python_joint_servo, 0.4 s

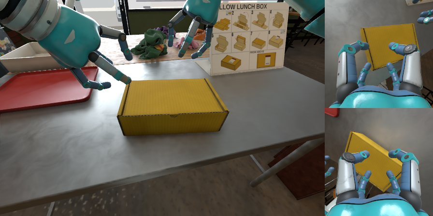R joints 57 14 -25 76 -125 101 -32, 536 -57 177, 4 37 -93, -20 -91 -37, 59, tips 0 -36 123, 37 0 123, 0 36 123, -36 0 123. L joints 74 55 -86 133 -144 61 59, 416 100 169, 53 -37 -77, 45 -64 62, 61, tips 0 38 123, 37 0 122, 0 -37 123, -37 0 123. Torso joints 490. Base. Head 0 42. Camera 160 0 290, 74 0 -67, 0 -100 0
right.servo_j([0.994, 0.248, -0.433, 1.329, -2.179, 1.755, -0.562])
right.gripper.move(0.059)
right.move_thumb(0.000, -0.036, 0.123)
right.move_index(0.037, 0.000, 0.123)
right.move_middle(0.000, 0.036, 0.123)
right.move_ring(-0.036, 0.000, 0.123)
left.servo_j([1.299, 0.960, -1.493, 2.324, -2.510, 1.065, 1.027])
left.gripper.move(0.061)
left.move_thumb(0.000, 0.038, 0.123)
left.move_index(0.037, 0.000, 0.122)
left.move_middle(0.000, -0.037, 0.123)
left.move_ring(-0.037, 0.000, 0.123)
torso.move(0.490)
base.move(0.000, 0.000, 0.000)
head.move(0.002, 0.734)

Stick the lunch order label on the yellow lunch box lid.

right.servo_j([1.000, 0.333, -0.517, 1.411, -2.023, 1.759, -0.009])
right.move_ring(-0.037, 0.000, 0.123)
left.servo_j([1.075, 1.366, -1.422, 2.390, -2.725, 0.586, 0.881])
left.gripper.move(0.058)
left.move_thumb(0.000, 0.035, 0.123)
left.move_index(0.036, 0.000, 0.123)
left.move_middle(0.000, -0.036, 0.123)
left.move_ring(-0.036, 0.000, 0.123)
